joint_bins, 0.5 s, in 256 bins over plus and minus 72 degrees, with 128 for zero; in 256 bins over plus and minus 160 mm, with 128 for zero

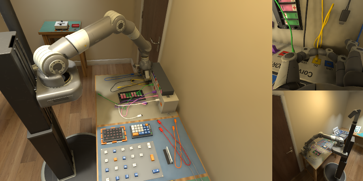R joints -22 70 3 66 -35 57 -60, 692 212 859, 4 -21 -98, 15 97 -20, 0, tips 0 -11 159, 30 96 176, 0 8 161, -30 96 176. Torso joints 900. Base. Camera 149 -727 1716, 33 66 -68, 92 -39 7

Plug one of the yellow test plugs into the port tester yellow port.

134 124 133 136 132 117 127 0 128 128 128 128 128 128 128 128 128 128 128 128 128 128 128 128
